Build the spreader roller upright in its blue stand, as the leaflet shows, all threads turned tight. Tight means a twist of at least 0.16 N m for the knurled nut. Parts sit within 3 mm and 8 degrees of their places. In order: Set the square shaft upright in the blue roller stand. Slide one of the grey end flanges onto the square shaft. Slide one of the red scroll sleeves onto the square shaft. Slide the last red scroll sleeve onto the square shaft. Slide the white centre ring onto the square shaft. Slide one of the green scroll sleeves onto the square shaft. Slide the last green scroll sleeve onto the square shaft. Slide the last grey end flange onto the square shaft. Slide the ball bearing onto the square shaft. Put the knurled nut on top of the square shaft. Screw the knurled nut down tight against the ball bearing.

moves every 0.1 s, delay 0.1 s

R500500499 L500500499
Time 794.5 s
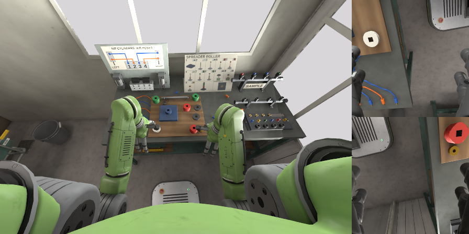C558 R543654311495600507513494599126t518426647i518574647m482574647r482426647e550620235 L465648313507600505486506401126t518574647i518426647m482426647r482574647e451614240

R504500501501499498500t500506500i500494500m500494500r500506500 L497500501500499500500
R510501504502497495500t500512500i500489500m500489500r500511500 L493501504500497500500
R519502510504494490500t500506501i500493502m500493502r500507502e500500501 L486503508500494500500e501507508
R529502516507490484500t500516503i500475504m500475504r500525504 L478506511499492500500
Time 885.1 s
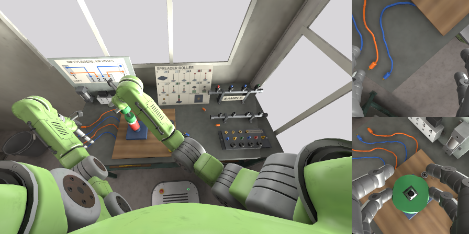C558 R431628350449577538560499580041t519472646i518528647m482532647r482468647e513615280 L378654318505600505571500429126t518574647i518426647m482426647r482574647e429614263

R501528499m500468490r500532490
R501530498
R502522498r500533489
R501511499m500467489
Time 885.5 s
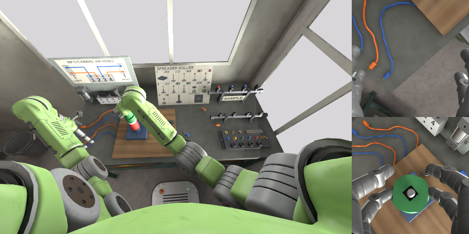C558 R431641350449577538560499580041t519472646i518528647m482532647r482468647e516620278 L378654318505600505571500429126t518574647i518426647m482426647r482574647e429614263

R501504499r500534489
Rm500466489
Rr500535488
Rm500465488
Rt500486500i500511500m500494499r500507499
Rt500484501i500512501m500514501r500486501
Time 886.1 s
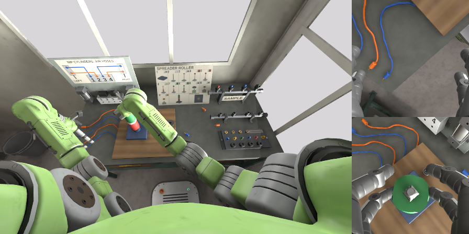C558 R431643350449577538559499580041t519471646i518529647m482532647r482468647e517621278 L378654318505600505571500429126t518574647i518426647m482426647r482574647e428614263

Rt500487500i500512500m500514501
Ri500509500m500514500r500486500
Rm500508499r500492499
Rm500501499r500499499
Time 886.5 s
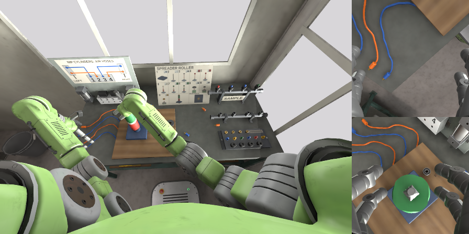C558 R431643350449577538560499580070t519456647i518542647m482546648r482454648e517621278 L378654318505600505571500429126t518574647i518426647m482426647r482574647e428614263

Rm500498499r500502499
hold
Rm500498500
Rm500499500
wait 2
R505498497t500496500i500504500m500503500r500497500
R509497493t500491500i500509500m500509500r500492500
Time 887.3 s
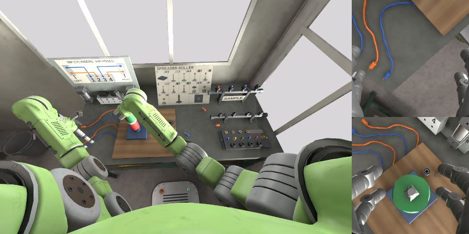C558 R431643350449577538560499580072t519456646i518544647m482545647r482455647e517621278 L378654318505600505571500429126t518574647i518426647m482426647r482574647e428614263

R515496489r500492500
R521497487500500501500m500506500
R527502488501500502500
R533510490502500502500e526518484
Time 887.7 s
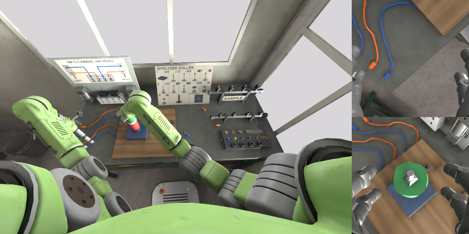C558 R438641346448576538560500580089t519447646i518553647m482553647r482448647e524625272 L378654318505600505571500429126t518574647i518426647m482426647r482574647e429613263

R538520496503500504500
R541528501503500506500
R542533504504499506500
R543535506505500506500
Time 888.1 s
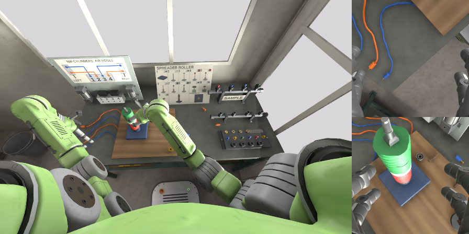C558 R454650345443571542559500581090t519447646i518553647m482553647r482447647e538634262 L378653318505600505571500429126t518574647i518426647m482426647r482574647e428613264

R542534509505500507500
R540534513505500507500
R537535519505500506500
R535535523505500506500
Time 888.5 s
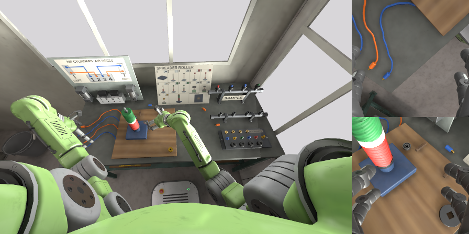C558 R472666350436562546559501581090t519447646i518553647m482553647r482447647e547639254 L378653318505600505571500429126t518574647i518426647m482426647r482574647e428613264

R534535525506500506500
R532535524506500506500
R527533519505500506500
R520529513504500505500
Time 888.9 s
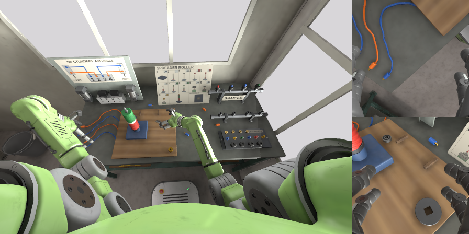C558 R484679360431553549558500581090t519447646i518553647m482553647r482447647e548641255 L378653318505600505571500429126t518574647i518426647m482426647r482574647e428613264

R512522507503500503500
R506514502
R502506500
R500502499
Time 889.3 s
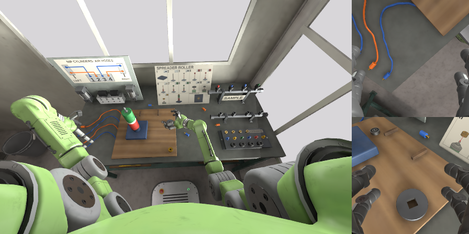C558 R490689364428547551558500581090t519447646i518553647m482553647r482447647e548643258 L378653318505600505571500429126t518574647i518426647m482426647r482574647e428613263

hold
hold
R501499499
hold
R501502499t500509500i500495500m500495500r500506500e500493502
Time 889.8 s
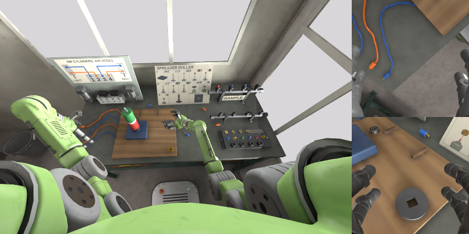C558 R490690364429548551558500581090t519447646i518553647m482553647r482447647e548643258 L378653318505600505571500429126t518574647i518426647m482426647r482574647e428613264

R502508499t500515500i500490500m500490500r500511500e499494504
R502513500i500489500m500489500r500512500
R503518499t500506500i500489500m500489500r500512500
R502515500t500502500i500488500m500488500r500512500
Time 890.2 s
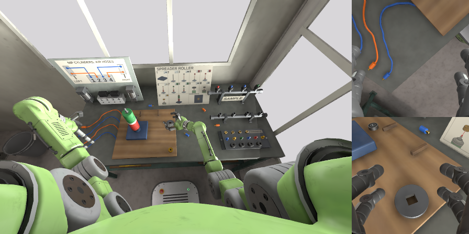C558 R490696364428548551558500581067t519461646i518544647m482544647r482458647e548643260 L378655318505600505571500429126t518574647i518426647m482426647r482574647e428614264

R502511499t500502500i500488500m500488500r500512500
R501506499t500508500i500488500m500488500r500511500
Rt500511500i500495500m500499500r500499500
Rt500503500m500498499r500502499
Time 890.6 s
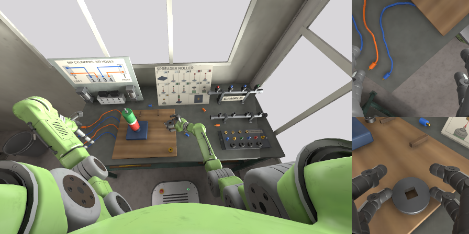C558 R490700364428547551558500581048t519466647i518530647m482535647r482465647e548643261 L378654318505600505571500429126t518574647i518426647m482426647r482574647e428614263

Rt500503499i500491497m500488497r500512497
Rt500510497i500479493m500475494r500525494
Rt500520493i500468487m500463487r500537487
Rt500519493i500473488m500462486r500538486
